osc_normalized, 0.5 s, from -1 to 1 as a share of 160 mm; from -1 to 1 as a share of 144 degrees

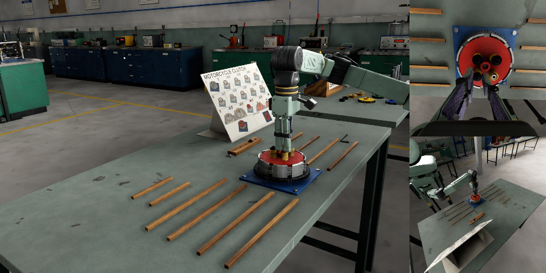R 440 511 116, -1 0 -100, 30 -95 0, 18. Base. Camera -206 1265 468, 77 -55 -31, -59 -80 -4

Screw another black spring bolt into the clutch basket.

[0.008, 0.012, 0.001, 0.001, 0.000, 0.444, 0.70, 0.000, 0.000, 0.000]
